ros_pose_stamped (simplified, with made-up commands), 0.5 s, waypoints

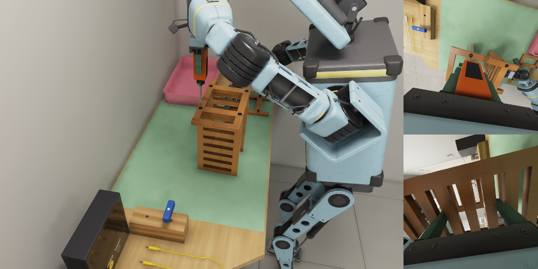R 397 -56 170, -4 100 -1, 1 0 -100, 102. L 461 110 481, -1 2 -100, 10 -100 -2, 42. Base. Camera 163 1034 992, 23 -73 -64, -95 -30 0
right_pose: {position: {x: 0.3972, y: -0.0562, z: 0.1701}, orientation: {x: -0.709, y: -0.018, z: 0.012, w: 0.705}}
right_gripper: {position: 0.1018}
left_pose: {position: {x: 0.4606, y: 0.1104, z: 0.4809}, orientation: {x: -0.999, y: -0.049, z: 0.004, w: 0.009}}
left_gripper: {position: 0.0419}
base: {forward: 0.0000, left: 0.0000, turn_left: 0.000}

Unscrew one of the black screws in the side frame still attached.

right_pose: {position: {x: 0.3972, y: -0.0552, z: 0.1716}, orientation: {x: -0.707, y: -0.018, z: 0.012, w: 0.707}}
right_gripper: {position: 0.0660}
left_pose: {position: {x: 0.4599, y: 0.1098, z: 0.4742}, orientation: {x: -0.999, y: -0.049, z: 0.004, w: 0.009}}
left_gripper: {position: 0.0321}
base: {forward: 0.0000, left: -0.0001, turn_left: 0.000}
